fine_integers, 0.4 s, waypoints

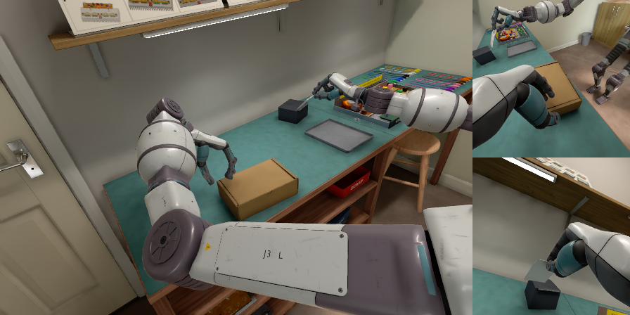R 876 -364 991, 83 17 -53, 55 -11 82, 0, tips 21 50 152, 25 65 154, 9 55 79. L 759 220 922, -37 13 -92, 14 99 9, 42, tips 21 -27 153, 30 -89 155, 6 -90 154. Base. Camera 159 499 1431, 72 -42 -56, -57 -82 -11
87616,-36356,99076,16921,16605,11033,0,2099,4987,15223,2501,6520,15427,878,5477,7939,75929,21966,92206,-1635,-27484,-1603,4229,2145,-2673,15280,2977,-8905,15495,607,-8981,15432,0,0,0

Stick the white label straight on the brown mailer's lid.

79062,-23337,99201,17553,15555,10573,52,2380,5877,14927,2602,5714,15128,857,5499,7922,75908,21939,92236,-1635,-27492,-1616,4247,2137,-2660,15279,2999,-8952,15477,602,-9023,15430,-1,-5,-2
